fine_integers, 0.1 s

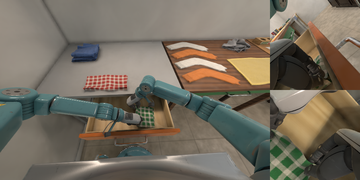R 418 -24 745, -1 -24 -97, 0 97 -24, 0, tips 16 37 125, 22 52 126, 4 48 126. L 310 -24 745, 0 -24 -97, 0 97 -24, 0, tips 12 -39 124, 22 -48 125, 4 -50 125. Base. Head -3 54. Camera 164 -4 1294, 58 -3 -81, -5 -100 0
41847,-2368,74489,-82,-31127,3808,0,1611,3733,12478,2152,5170,12554,445,4838,12557,30964,-2391,74492,-83,-31159,3828,0,1165,-3875,12432,2171,-4812,12497,357,-5046,12506,0,0,0,-510,9489

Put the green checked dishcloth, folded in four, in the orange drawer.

41907,-1269,73488,-81,-31154,3797,0,1994,7666,10337,1850,2689,11169,563,3457,11758,31026,-1194,73492,-75,-31161,3848,0,2037,-7758,10307,1823,-2398,11151,520,-3702,11761,-10,-16,1,-513,9484
